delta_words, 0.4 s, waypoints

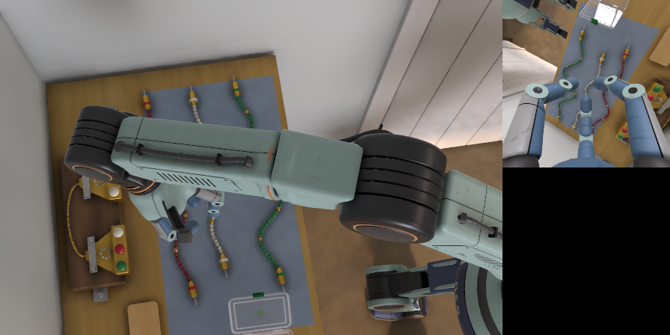R -70 1108 275, 41 91 -10, -91 41 -1, 26, tips 0 -21 147, 18 10 147, -18 10 147. Base. Camera 1299, 1 96 30, 100 -1 0

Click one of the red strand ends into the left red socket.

R left 20 down 38 near 2 tipnear 6 cw 27 tipright 3 open 1i500500500m500500500 B500500500
